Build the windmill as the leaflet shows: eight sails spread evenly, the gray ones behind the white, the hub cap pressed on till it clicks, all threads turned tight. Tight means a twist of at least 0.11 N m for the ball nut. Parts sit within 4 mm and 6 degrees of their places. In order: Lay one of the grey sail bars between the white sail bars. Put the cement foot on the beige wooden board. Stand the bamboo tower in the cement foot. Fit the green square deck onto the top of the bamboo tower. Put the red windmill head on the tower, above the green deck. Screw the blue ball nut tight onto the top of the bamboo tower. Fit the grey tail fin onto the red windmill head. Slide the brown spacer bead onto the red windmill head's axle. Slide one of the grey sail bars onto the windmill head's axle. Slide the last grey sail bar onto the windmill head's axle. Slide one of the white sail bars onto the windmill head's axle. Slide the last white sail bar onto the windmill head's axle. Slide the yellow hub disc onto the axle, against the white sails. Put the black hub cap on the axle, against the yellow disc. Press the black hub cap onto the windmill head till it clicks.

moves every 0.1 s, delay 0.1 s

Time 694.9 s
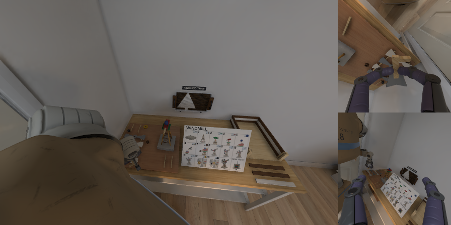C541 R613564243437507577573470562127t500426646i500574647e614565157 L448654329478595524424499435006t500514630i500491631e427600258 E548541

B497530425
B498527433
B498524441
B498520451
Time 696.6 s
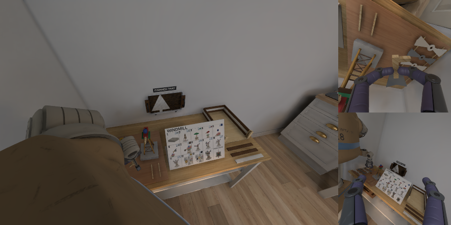C541 R614564243437507577573470562127t500426646i500574647e614564157 L448654329478595524424499435006t500514630i500491631e426600258 E548541

R498517500e500518501 L498518500e491515504
R498523500e500523501 L498524500e489518506
R498526500e500524501 L499527500e488519508
R498524500e500522500 L499525500e491519506
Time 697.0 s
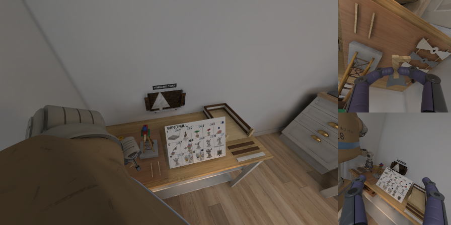C541 R614565243437507577573470562127t500426646i500574647e614565157 L448655329478595524424499435006t500514630i500491631e421598261 E548541

R498521500e500521500 L499522500e495519503
R498519500e500521500 L499520499e497520501
R498518500e500521501 L499519499e497520501
R498517500e501521501 L499518500e497520501
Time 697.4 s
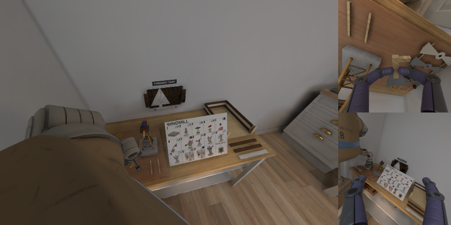C541 R613565243437507577573470562127t500426646i500574647e614565156 L448656328478595524424499435006t500514630i500491631e419597262 E548541

R498512500e501519501 L499513500e500520499
Le500511499
hold
hold
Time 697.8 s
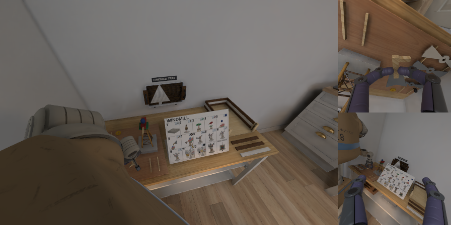C541 R613563243437507577573470562127t500426646i500574647e614565157 L448654328478595524424499435006t500514630i500491631e419597261 E548541

R498500500
hold
L499500501501500499500
L499497503504500496500
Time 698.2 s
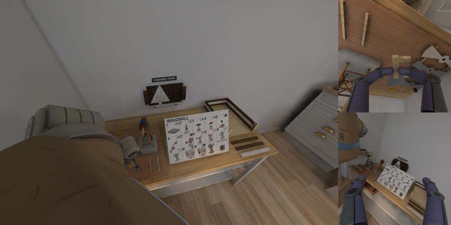C541 R613564243437507577573470562127t500426646i500574647e614565156 L448654328479595524424500435006t500514630i500491631e419597261 E548541

L498495507508500492500
L497492513514500487500
L496489521518500484500e499486472
L493487531521501481500e496486478
